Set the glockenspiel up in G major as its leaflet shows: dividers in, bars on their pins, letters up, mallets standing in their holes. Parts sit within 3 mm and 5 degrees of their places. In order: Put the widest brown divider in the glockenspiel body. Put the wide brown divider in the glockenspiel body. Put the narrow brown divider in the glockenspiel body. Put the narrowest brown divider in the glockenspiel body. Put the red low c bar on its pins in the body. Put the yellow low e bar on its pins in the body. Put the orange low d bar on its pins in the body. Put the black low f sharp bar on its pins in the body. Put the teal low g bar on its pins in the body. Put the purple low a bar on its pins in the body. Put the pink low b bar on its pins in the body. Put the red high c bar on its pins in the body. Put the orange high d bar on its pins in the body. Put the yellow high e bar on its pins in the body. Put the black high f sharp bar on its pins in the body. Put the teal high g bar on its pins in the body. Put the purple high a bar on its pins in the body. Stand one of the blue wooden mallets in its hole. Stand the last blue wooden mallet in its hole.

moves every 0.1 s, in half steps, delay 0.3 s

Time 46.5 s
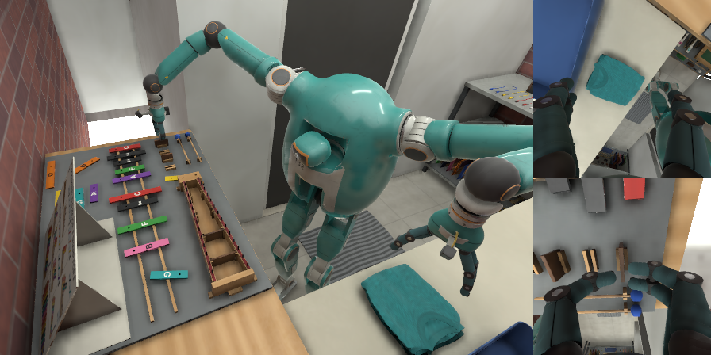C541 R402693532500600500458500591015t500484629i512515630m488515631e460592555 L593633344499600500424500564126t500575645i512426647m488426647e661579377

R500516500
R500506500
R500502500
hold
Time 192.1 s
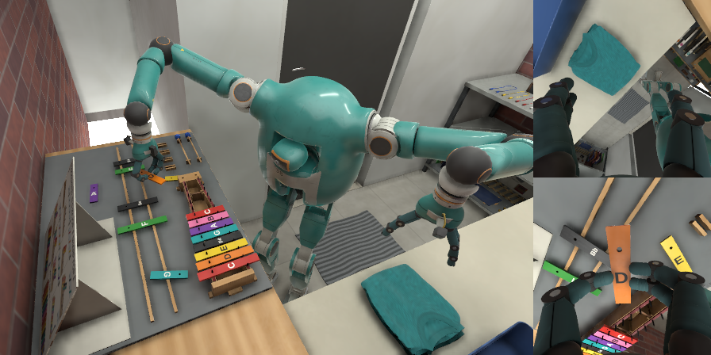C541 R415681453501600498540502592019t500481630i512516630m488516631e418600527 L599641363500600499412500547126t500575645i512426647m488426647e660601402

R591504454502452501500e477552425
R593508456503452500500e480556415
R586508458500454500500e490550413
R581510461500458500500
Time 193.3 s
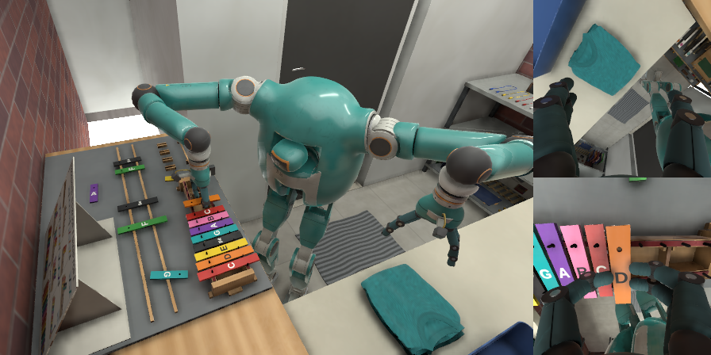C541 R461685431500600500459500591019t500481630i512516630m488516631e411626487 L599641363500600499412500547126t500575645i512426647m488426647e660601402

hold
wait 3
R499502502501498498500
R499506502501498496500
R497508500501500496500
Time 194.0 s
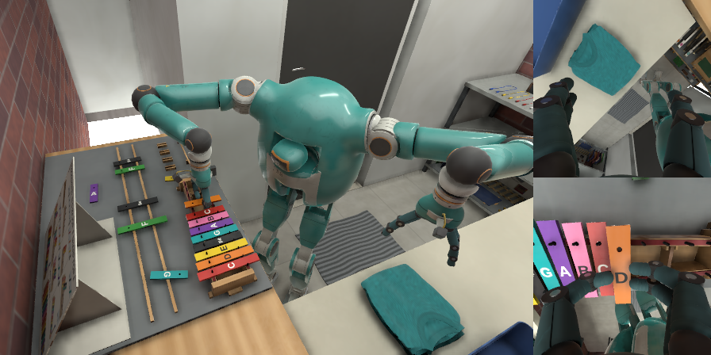C541 R461685431500600500459500591019t500481630i512516630m488516631e411626486 L599641363500600499412500547126t500575645i512426647m488426647e660601402

R497512500
R500518500
R500520500
R500516500t500507496i500495498m500494497
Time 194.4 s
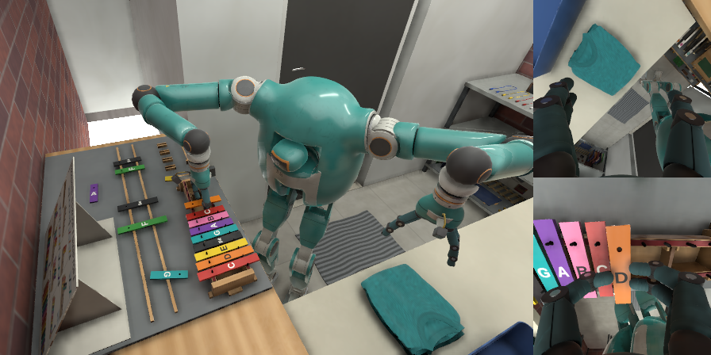C541 R461686431502600501458500591019t500481630i512516630m488516631e411627487 L599641363500600499412500547126t500575645i512426647m488426647e660601402

R501508498t500502499i500498499m500498499
Rt500499500i500501500m500501500
R500500500t500498500i500502500m500502500
Rt500496500i500504500m500504500
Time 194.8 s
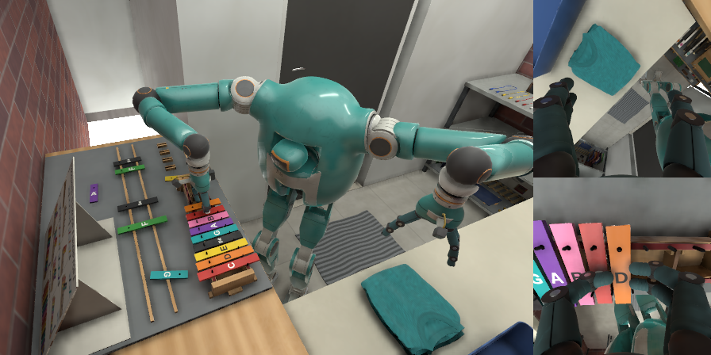C541 R461690431503600501458500591019t500481630i512516630m488516631e411629487 L599641363500600499412500547126t500575645i512426647m488426647e660601402

Rt500497500i500504500m500505500
hold
Rm500502500
hold
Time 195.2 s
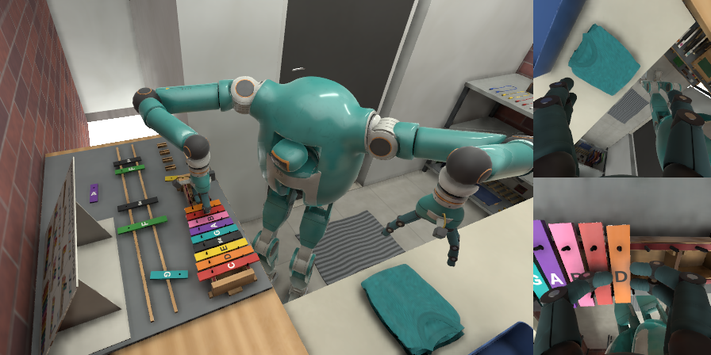C541 R461690431502600501458500591022t500479630i512518630m488518631e411629487 L599641363500600499412500547126t500575645i512426647m488426647e660601402

R500492500
R499482502500502500500t500501500
R495466509500504500500
R487458518500506500500
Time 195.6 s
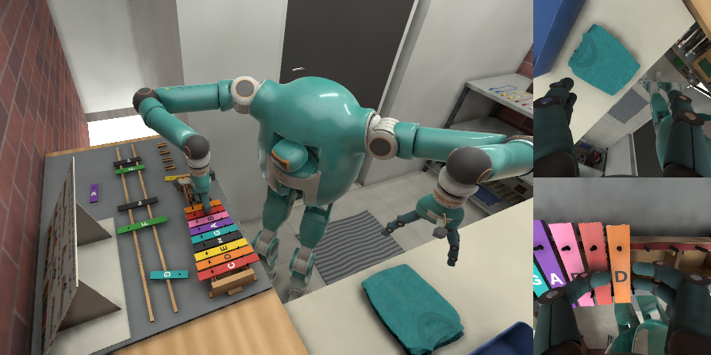C541 R461690431502600501458500591027t500477630i512521630m488521631e411629487 L599641363500600499412500547126t500575645i512426647m488426647e660601402

R473466535499508502500
R460480553502508501500
R450492568502510501500
R444498575500510500500
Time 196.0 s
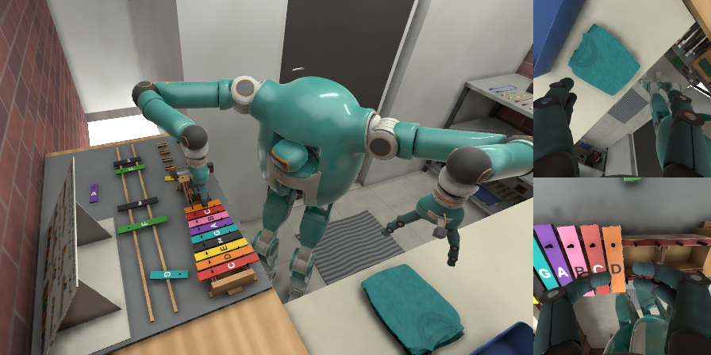C541 R459683434502600500461501592026t500478630i512521630m488521631e410625490 L599641363500600499412500547126t500575645i512426647m488426647e660601402

R440500580500508500500
R440500580502510501500
R441500578502510501500
R441502578500510500500
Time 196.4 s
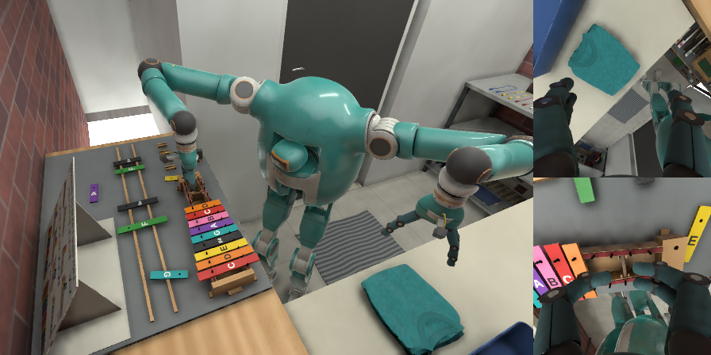C541 R448681449502600500468501595026t500478630i512521630m488521631e411614511 L599641363500600499412500547126t500575645i512426647m488426647e660602402

R441502578500510500500e565420569
R443506573500508503500
R453522558500506503500
R466542542500506500500
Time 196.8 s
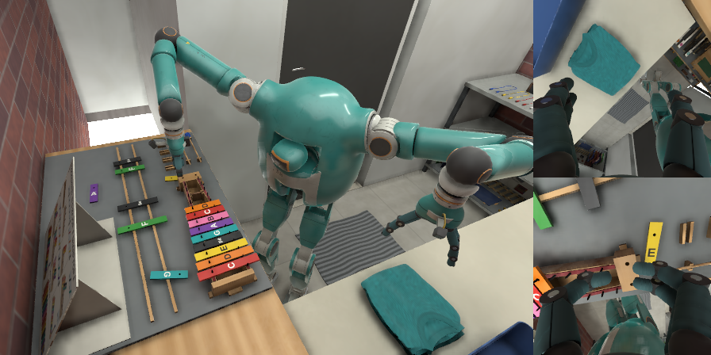C541 R434681466501600500476500597026t500478630i512521630m488521631e422594532 L599641363500600499412500547126t500575645i512426647m488426647e660602402

R481556523
R492560509
R497552503
R500536500
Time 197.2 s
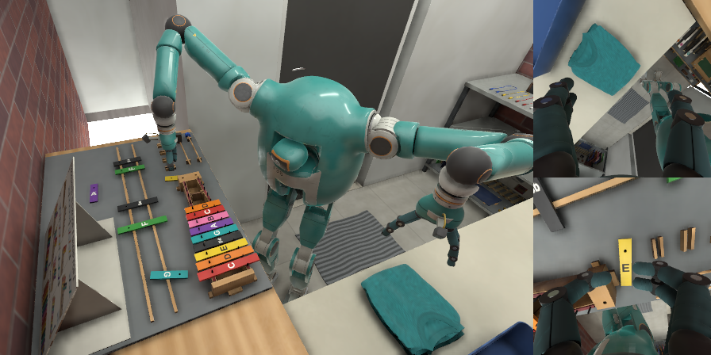C541 R425688478500600499480501598026t500478630i512521630m488521631e430585539 L599641363500600500412500547126t500575645i512426647m488426647e660601402

R501520498
R500510500
hold
hold
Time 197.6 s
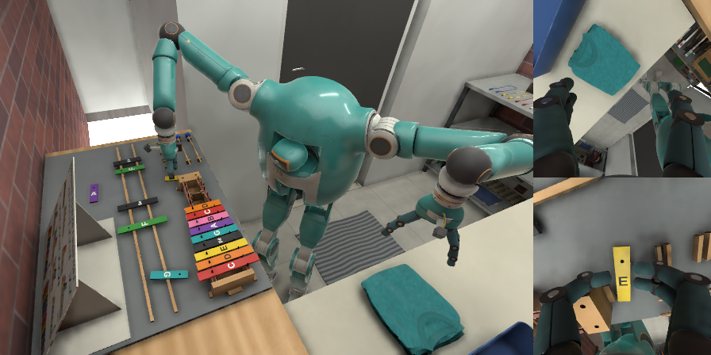C541 R425698479500600500480500598026t500478630i512521630m488521631e426590536 L599641363500600499412500547126t500575645i512426647m488426647e660601402

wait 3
R500506500
R500514500
R500522500
R500524500
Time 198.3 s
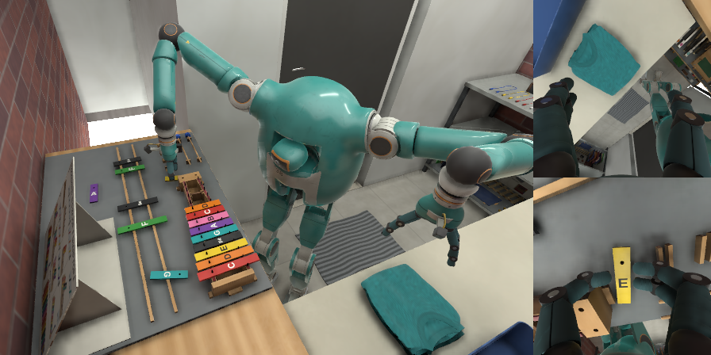C541 R425698479500600500480500598026t500478630i512521630m488521631e425590536 L599641363500600499412500547126t500575645i512426647m488426647e660601402

R500520500
R500512500
hold
hold
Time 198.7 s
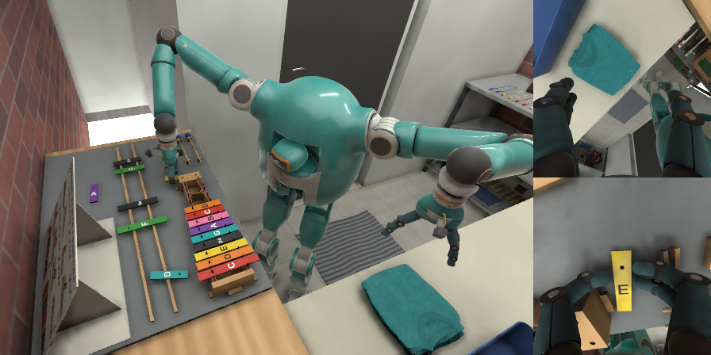C541 R425703479500600500480500598026t500478630i512521630m488521631e423593534 L599641363500600499412500547126t500575645i512426647m488426647e660601402

Rt500504500i500496500m500495500
Rt500505500i500495500
Rm500495500
Rt500503500i500495500m500495500
Rt500499499i500499499m500499499
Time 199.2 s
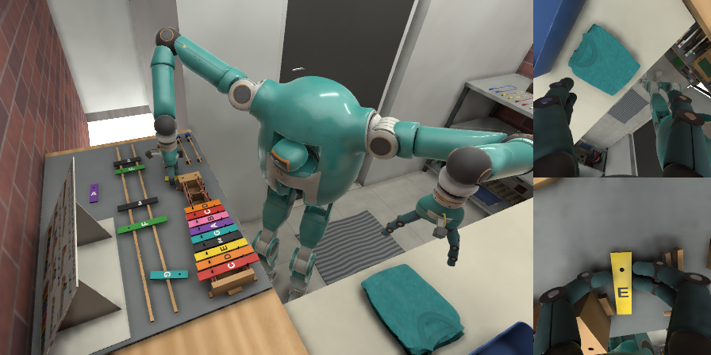C541 R425704479500600500480500598025t500479629i512520630m488521631e423594534 L599641363500600499412500547126t500575645i512426647m488426647e660601402

Rt500502498i500498499m500497498
Rt500504497i500497498m500496498
R500502500t500505497i500497498m500496498
Rt500506497i500495498m500495498
R493500496
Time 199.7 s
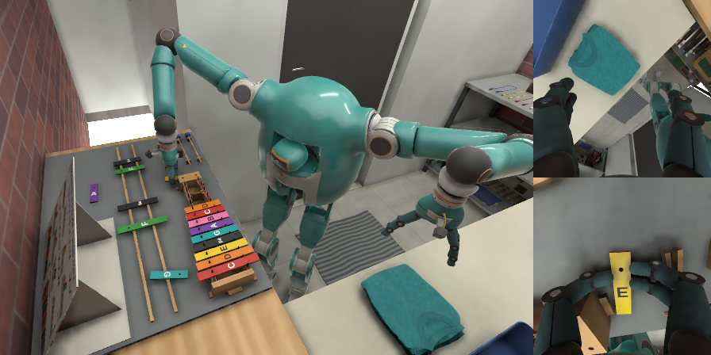C541 R425704479500600500480500598019t500481630i512517630m488517631e423594534 L599641363500600499412500547126t500575645i512426647m488426647e660601402

R485500493
R479500490
R479500490500502500500
R485500493
R491500498t500505498i500496499m500496499
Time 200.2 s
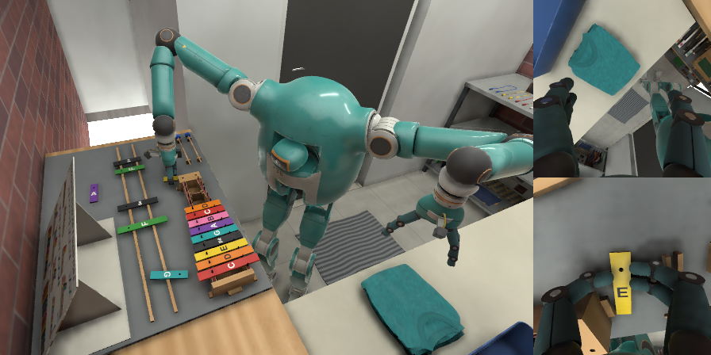C541 R423704478500600500480500598019t500481630i512517630m488517631e422595533 L599641363500600499412500547126t500575645i512426647m488426647e660601402

R496500499t500502499i500499499m500499499
Rt500499500i500501500m500501500
Rt500498500i500502500m500503500
Rt500496500i500504500m500504500
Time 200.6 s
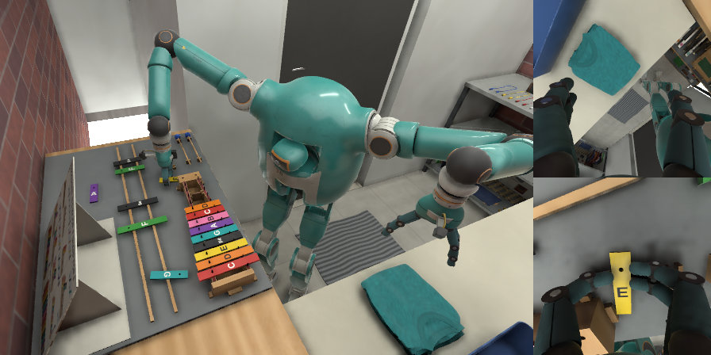C541 R420704477500600500481500598019t500481630i512517630m488517631e422596533 L599641363500600499412500547126t500575645i512426647m488426647e660601402

Rt500497500m500504500
Ri500503500
hold
R500498500
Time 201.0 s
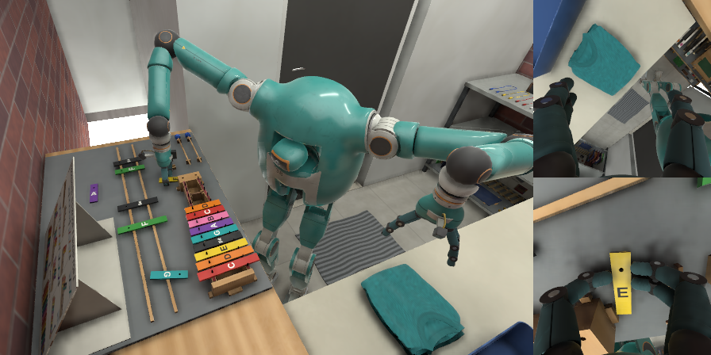C541 R420704477500600500481500598024t500478630i512519630m488519631e421596533 L599641363500600499412500547126t500575645i512426647m488426647e660601402

R500490500
R502482501
R509474502
R517470504
R525480505
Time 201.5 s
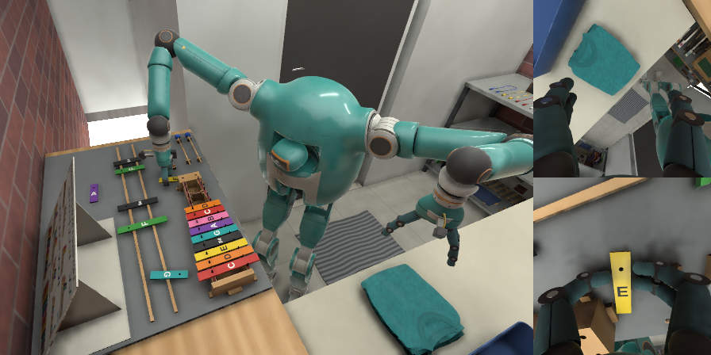C541 R420703477500600500481500598027t500477630i512521631m488521631e422595533 L599641363500600499412500547126t500575645i512426647m488426647e660601402

R529494506
R520502504
R512502502
hold
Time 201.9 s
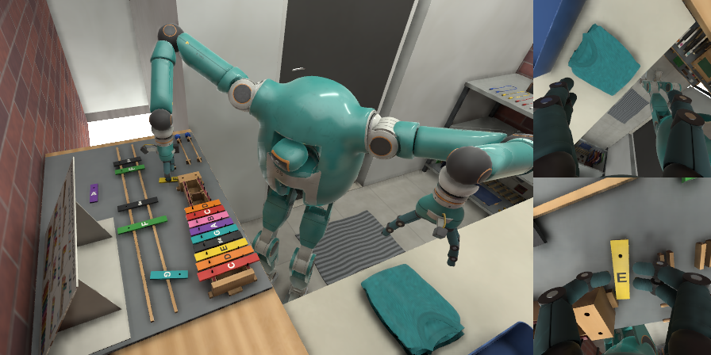C541 R423698477500600500481500598027t500477630i512521631m488521631e425591535 L599641363500600499412500547126t500575645i512426647m488426647e660601402

hold
hold
hold
hold
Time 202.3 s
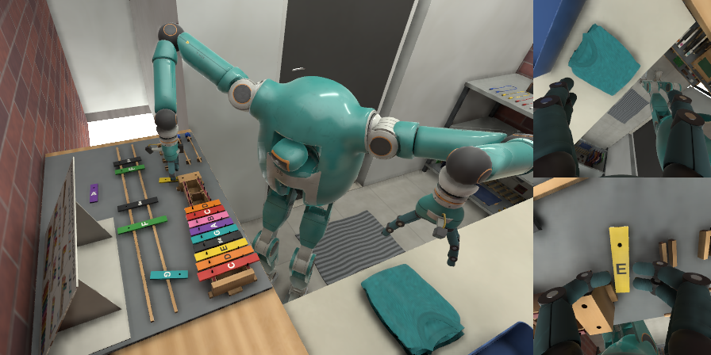C541 R426698478500600500481500598027t500477630i512521631m488521631e425591535 L599641363500600499412500547126t500575645i512426647m488426647e660601402

R500508500500498500500
R498516499
R498522499
R498526499
R501522498
R500512500
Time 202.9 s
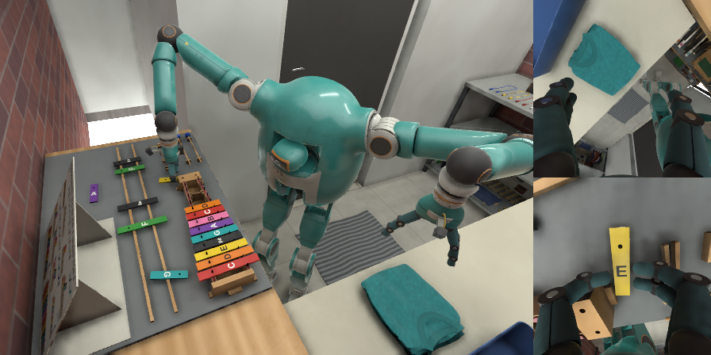C541 R426700478500600500480500598027t500477630i512521631m488521631e424592535 L599641363500600499412500547126t500575645i512426647m488426647e660601402

R500506500
R500502500
hold
Rt500506500i500496500m500496500
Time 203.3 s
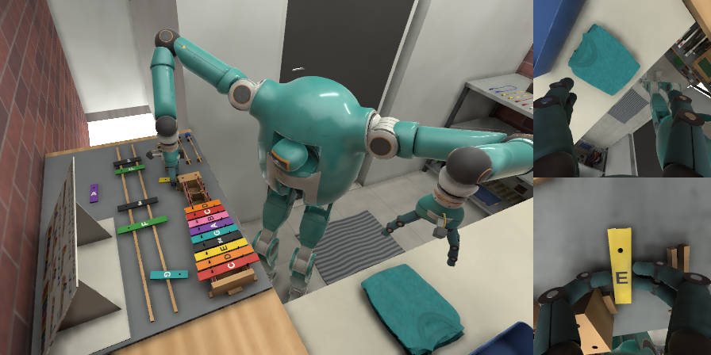C541 R426704478500600500480500598027t500477630i512521631m488521631e422595533 L599641363500600499412500547126t500575645i512426647m488426647e660601402

Rt500507500i500495500m500495500
Ri500495500m500495500
Rt500499500i500498500m500495500
Rt500501498i500498499m500498499
Rt500502497m500498498
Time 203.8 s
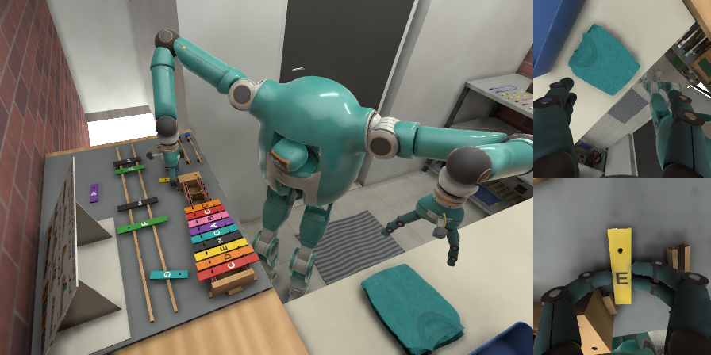C541 R426704478500600500480500598021t500481630i512519631m488519631e422595533 L599641363500600499412500547126t500575645i512426647m488426647e660601402

Rt500504498i500497499m500498499
R500498500
R500494500
R500486500t500505498i500496499m500497499
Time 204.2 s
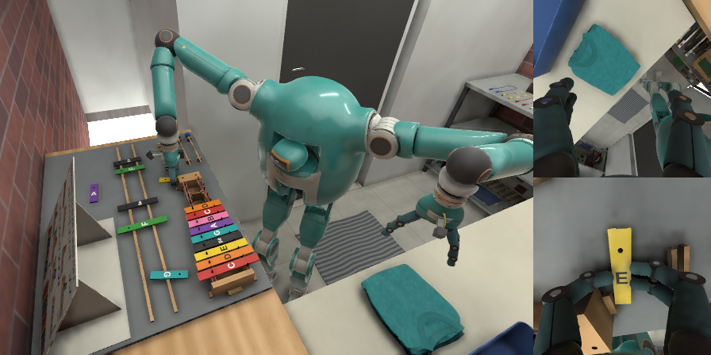C541 R426704478500600500480500598019t500481629i512517630m488517630e422595533 L599641363500600499412500547126t500575645i512426647m488426647e660601402

R500478500500498500500i500496498m500496498
R500460500500494500500
R500440500500492500500t500506497i500494497m500495497
R504424498500490500500e535464527
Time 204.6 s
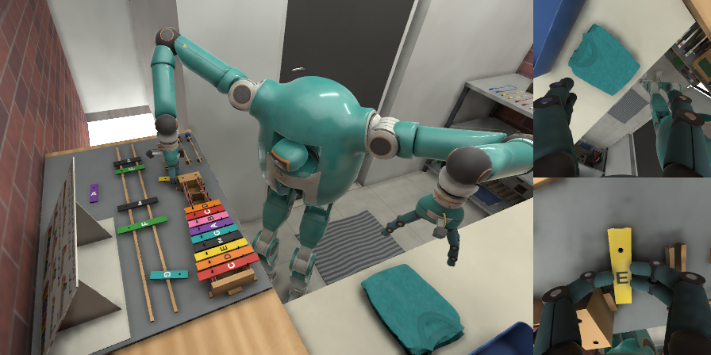C541 R426702478500600500480500598019t500481629i512517631m488517631e423594534 L599641363500600499412500547126t500575645i512426647m488426647e660601402

R509418492502488501500t500507496m500494497
R522432474503488500500
R534454458501488498500t500509496i500493497m500493497
R538478449500490500500
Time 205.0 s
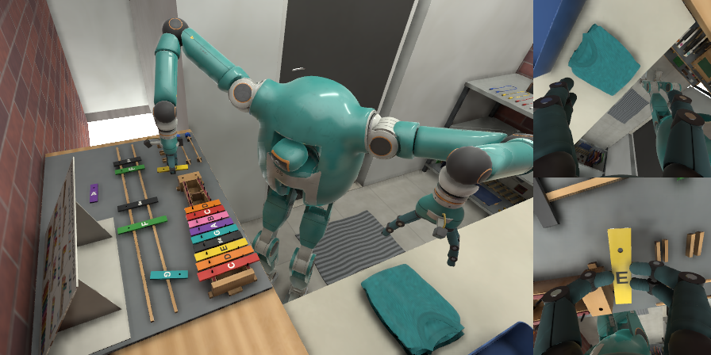C541 R426688477500600500474500596019t500481630i512517631m488517631e428587538 L599641363500600499412500547126t500575645i512426647m488426647e660601402

R537492453500492500500
R530498465
R517500477498496499500
R508500488
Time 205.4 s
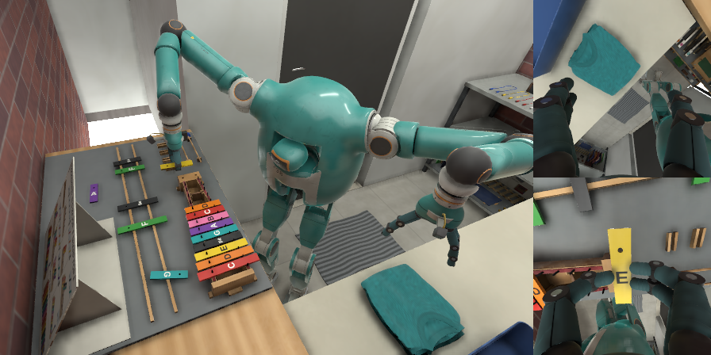C541 R434679468500600500466500594019t500481630i512517631m488517631e427589537 L599641363500600499412500547126t500575645i512426647m488426647e660600402

R503500497500500500500
hold
hold
hold
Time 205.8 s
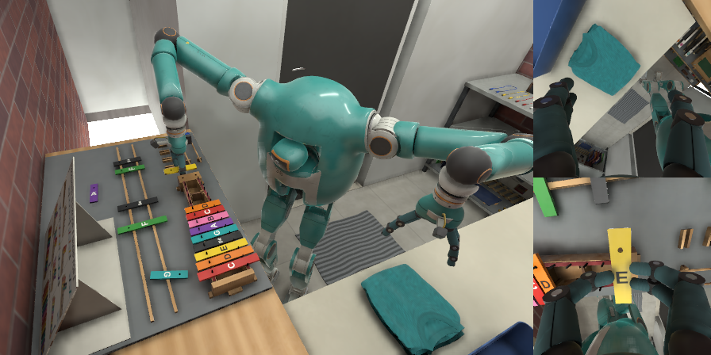C541 R437679464500600500463500593019t500481630i512517631m488517631e422594532 L599641363500600499412500547126t500575645i512426647m488426647e660600402

B502504498
B506511495
Rt500509494 B510519492
B513525490
B516529488
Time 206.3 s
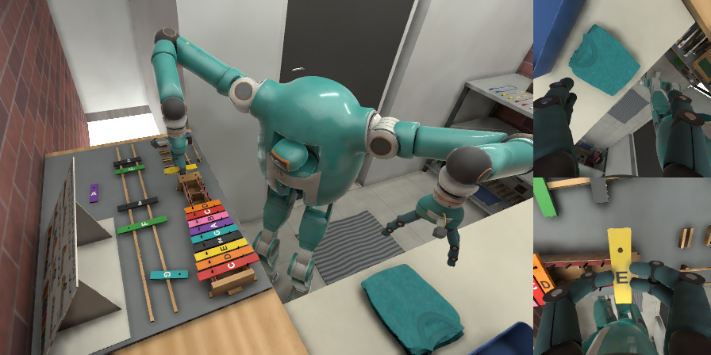C541 R438679464500600500464500593019t500481630i512517631m488517631e422594532 L598641363500600499412500547126t500575645i512426647m488426647e661601402

B517531487
B517532487
B516530488
B514525489
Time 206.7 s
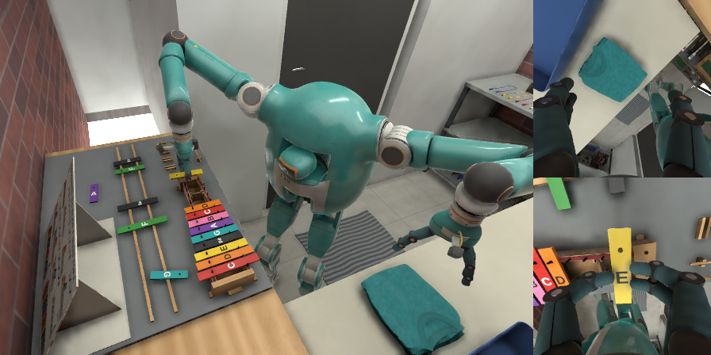C541 R444679456500600500467500594019t500482630i512517631m488517631e430594526 L602641350500600499413500550126t500575645i512426647m488426647e664600389

B511519491
B507513494
hold
hold
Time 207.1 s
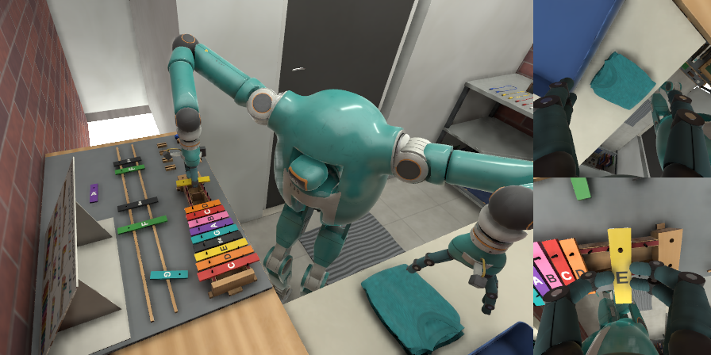C541 R451679448500600500470500595019t500482630i512517631m488517631e440594518 L605642336500600500415500553126t500575645i512426647m488426647e669600372

hold
hold
hold
hold
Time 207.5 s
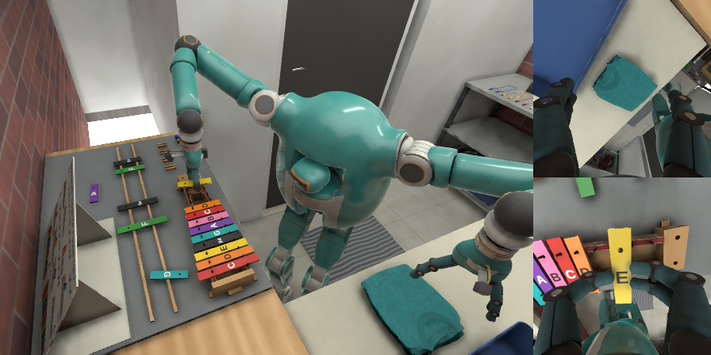C541 R452679447500600500471500596019t500482630i512517631m488517631e442594516 L605641334500600499416500554126t500575645i512426647m488426647e670600368

hold
hold
R504502495500498500500
R508504489500496500500
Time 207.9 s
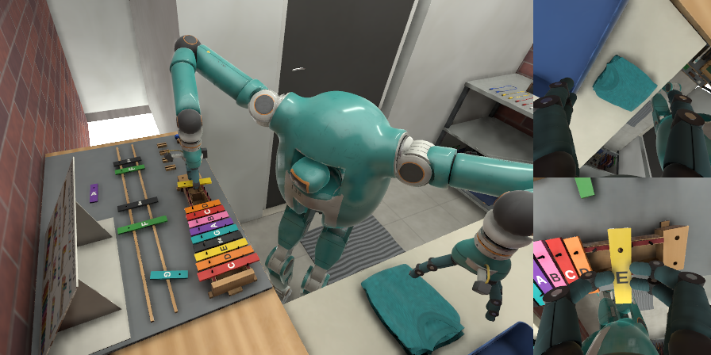C541 R452679447500600500471500596019t500482630i512517631m488517631e442594516 L605641334500600499416500554126t500575645i512426647m488426647e670601368

R515510476500490500500
R519516470500488500500
R519518470500488500500
R516516475500488500500
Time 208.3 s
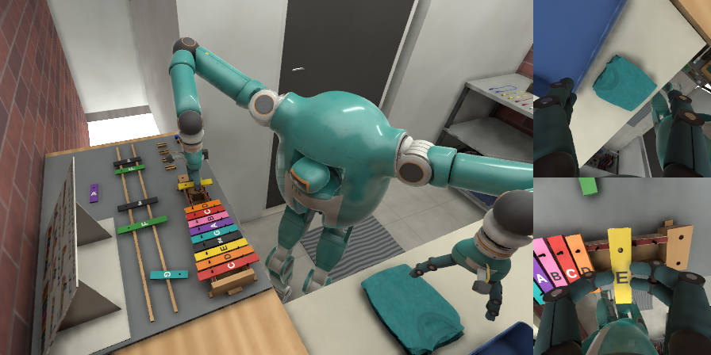C541 R453680445500600500469500595019t500482630i512517631m488517631e441595515 L605641334500600499416500554126t500575645i512426647m488426647e670601368

R510512483500492500500
R507508490499496502500
R505504494
R502502497498498499500
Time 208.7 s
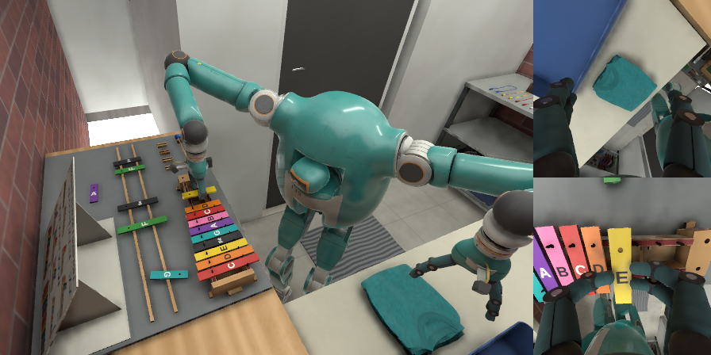C541 R457684439500600500460500592019t500482630i512517631m488517631e435604508 L605641334500600499416500554126t500575645i512426647m488426647e670601368

R501502498
hold
hold
hold
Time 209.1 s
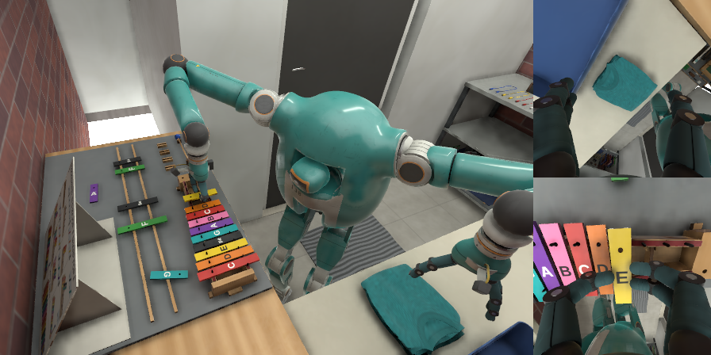C541 R458685438500600499458501591019t500482630i512517631m488517631e434607506 L605641334500600499416500554126t500575645i512426647m488426647e670600368

hold
R497504500
R497510500501500498500
R497516500
R500518500
R500518500
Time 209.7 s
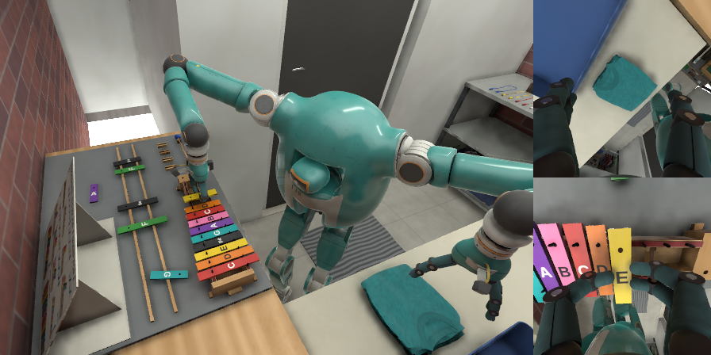C541 R458686438500600499458501591019t500482630i512517631m488517631e434607506 L605641334500600499416500554126t500575645i512426647m488426647e670600368

R500516500t500507495i500494497m500495498
Rt500503498i500498499m500498499
Rt500499500i500501500m500501500
R500500500t500498500i500502500m500502500
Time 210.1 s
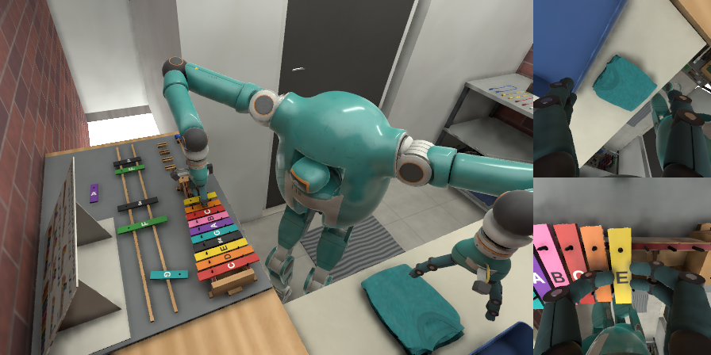C541 R458689438501600500458500591019t500482630i512517631m488517631e433609505 L605641334500600499416500554126t500575645i512426647m488426647e670601368

Rt500496500i500504500m500504500
Rt500496500
hold
hold
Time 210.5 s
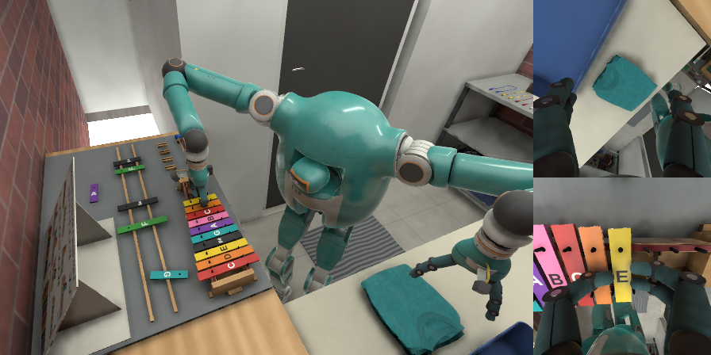C541 R458690438501600500458500591021t500481630i512518631m488518631e433610505 L605641334500600499416500554126t500575645i512426647m488426647e670601368

hold
R500490500
R499480502500498500500
R491466506
R479458515
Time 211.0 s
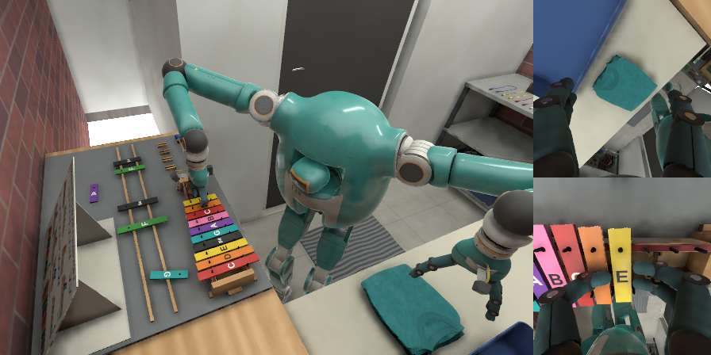C541 R458690438501600500458500591027t500477630i512521631m488521631e433610505 L605641334500600499416500554126t500575645i512426647m488426647e670601368

R461470531
R440488545502498501500
R426502555
R419508560
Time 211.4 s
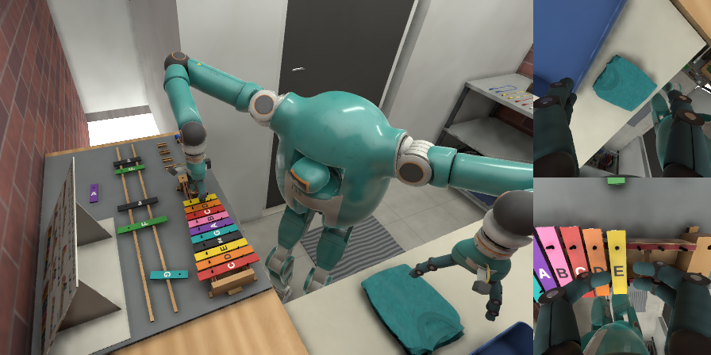C541 R456683439501600500458501591027t500477630i512521631m488521631e435604509 L605641334500600499416500554126t500575645i512426647m488426647e670601368

R415508562500498500500
R414508564
R414508564e522482518
R413508563500498500500
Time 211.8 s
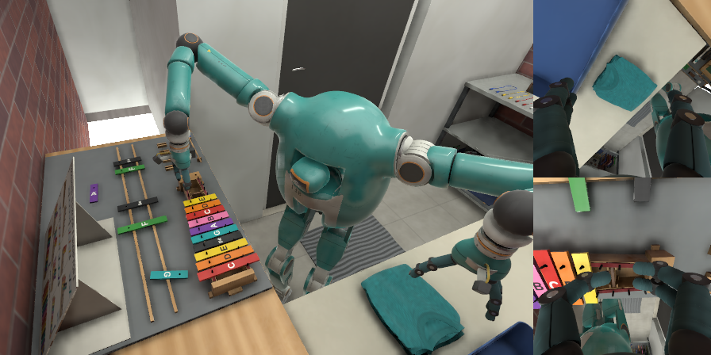C541 R440683451500600500457500590027t500477630i512521631m488521631e445591518 L605641334500600499416500554126t500575645i512426647m488426647e670601368

R414510561
R414510564
R414508564
R415508562
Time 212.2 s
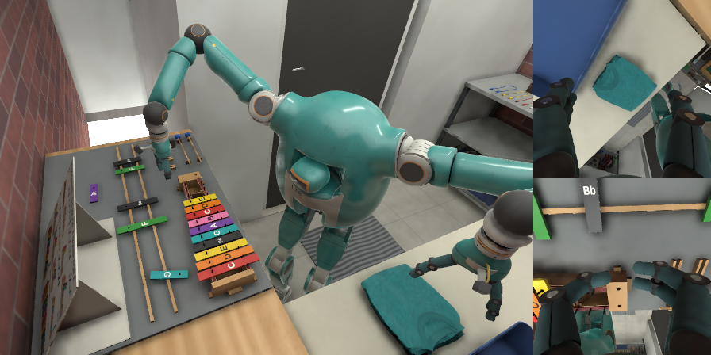C541 R421684465501600500456501590027t500477630i512521631m488521631e450586522 L605641334500600499416500554126t500575645i512426647m488426647e670600368

R415510562500498500500
R414510564
R415510562
R419510557500498503500
